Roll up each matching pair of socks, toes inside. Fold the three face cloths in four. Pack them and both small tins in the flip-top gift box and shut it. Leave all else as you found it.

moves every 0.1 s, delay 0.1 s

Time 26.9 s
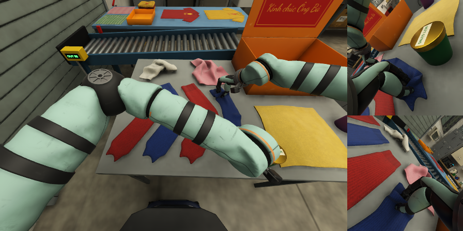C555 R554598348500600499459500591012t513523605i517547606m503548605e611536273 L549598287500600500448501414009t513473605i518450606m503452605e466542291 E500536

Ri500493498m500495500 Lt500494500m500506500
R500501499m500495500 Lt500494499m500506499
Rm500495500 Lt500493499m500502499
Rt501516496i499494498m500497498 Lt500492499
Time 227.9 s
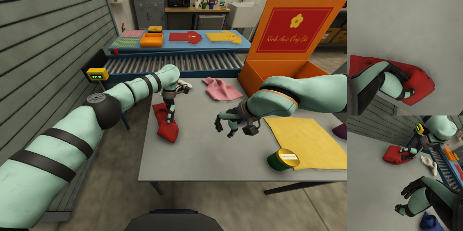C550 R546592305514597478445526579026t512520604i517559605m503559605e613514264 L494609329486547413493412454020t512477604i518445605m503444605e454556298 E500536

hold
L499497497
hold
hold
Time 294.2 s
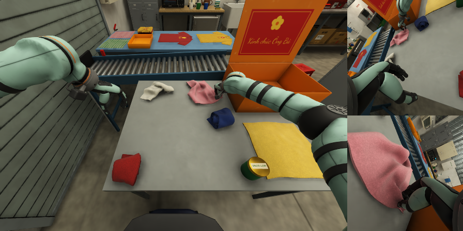C550 R566616384525596512474494596000t511530604i518542605m504544607e593559290 L448576321487598484437480425044t512489604i518433605m503432606e380538267 E500536

R495479499500502501500
R494474499499502501500
R492471498499502501500
R492470499500502501500
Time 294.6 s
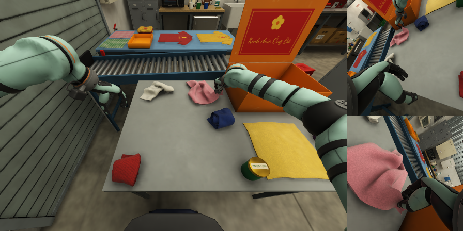C550 R564606384524596511477495597000t511530604i518542605m504544607e593555290 L448576321487598484437480425044t512489604i518433605m503432606e380537267 E500536

R492471500499502501500
R491471499499502501500
R491470499500502501500
R491470498500502502500
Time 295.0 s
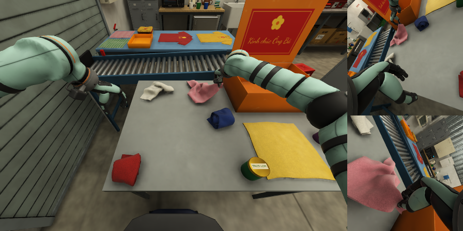C550 R560594384523597510480495598000t511530604i518542605m504544607e591549291 L448576321487598484437480425044t512489604i518433605m503432606e380537267 E500536

R489469497499502502500
R488468497499502502500
R488468497499501502500e489484504
R487467497500501503500e489483504
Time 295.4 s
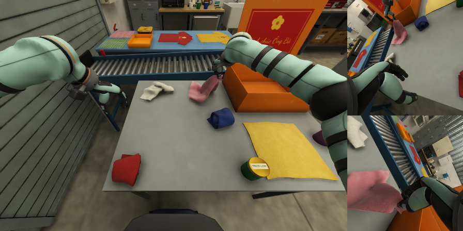C550 R555581383520598508483495598000t511530604i518542605m504544607e589543292 L448576321487598484437480425044t512489604i518433605m503432606e380537267 E500536

R487466496500502503500
R486467495499502503500
R486468495499502503500
R486468495500502503500
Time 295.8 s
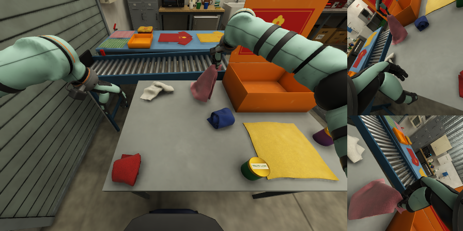C550 R549569382516598507485495599000t511530604i518542605m504544607e585536293 L448576321487598484437480425044t512489604i518433605m503432606e380537267 E500536

R485469494500502503500
R485471493500502502500
R486473493500502503500
R486474493500502503500
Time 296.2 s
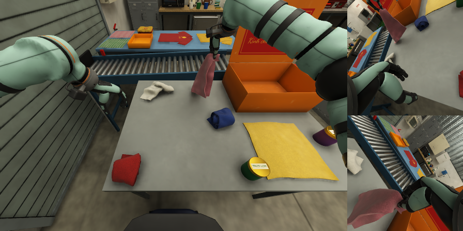C550 R542554380512599506489495599000t511530604i518542605m504544607e580529294 L448576321487598484437480425044t512489604i518433605m503432606e380537267 E500536

R485476491500502503500
R484476489500503503500
R483476486500503503500
R482476483500503504500
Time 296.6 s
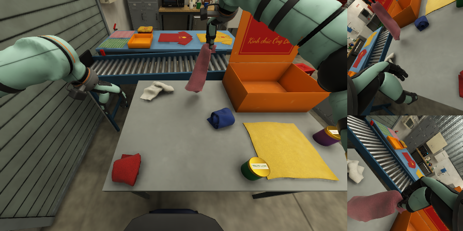C550 R534544376508600506493495600000t511530604i518542605m504544607e576524293 L448576321487598484437480425044t512489604i518433605m503432606e380537267 E500536

R481477480500503504500
R482478478499503503500
R483481476499503503500
R484484475500503503500e499487495
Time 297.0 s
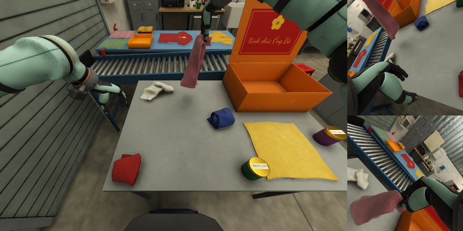C550 R527536369503600505497495600000t511530604i518542605m504544607e575518292 L448576321487598484437480425044t512489604i518433605m503432606e380537267 E500536

R487488475500502502500e502488494
R489492474
R491495471
R493497468
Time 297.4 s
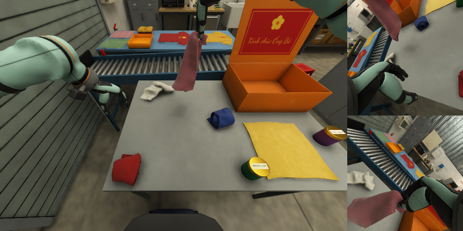C550 R520531357501600506500494600000t511530604i518542605m504544607e576513289 L448576321487598484437480425044t512489604i518433605m503432606e380537267 E500536

R494499465
R495498464499500501500
R496498469
R497498476
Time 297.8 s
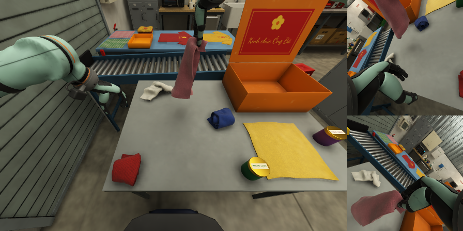C550 R517531342500600506500494600000t511530604i518542605m504544607e581509285 L448576321487598484437480425044t512489604i518433605m503432606e380537267 E500536

R499498486
hold
R501499499
hold
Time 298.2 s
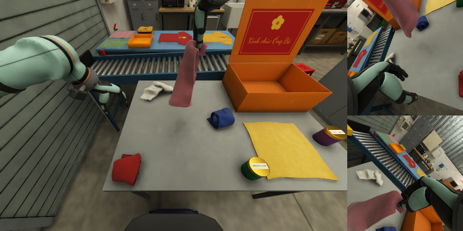C550 R516531338500600505500495600000t511530604i518542605m504544607e583507283 L448576321487598484437480425044t512489604i518433605m503432606e380538267 E500536

hold
hold
hold
hold
